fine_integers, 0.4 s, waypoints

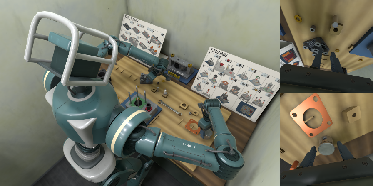R 408 -397 56, -5 -16 -99, 96 -29 0, 64. L 502 81 87, 0 50 -87, -100 0 0, 25. Base. Camera -129 -464 947, 45 46 -77, 66 -75 -7
40831,-39667,5575,24347,18081,-2123,6399,50158,8056,8720,-19286,19273,5154,2542,0,0,0

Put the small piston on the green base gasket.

40821,-39633,5444,24340,18069,-2104,5899,50166,8068,8713,-19287,19273,5155,2542,-12,1,0
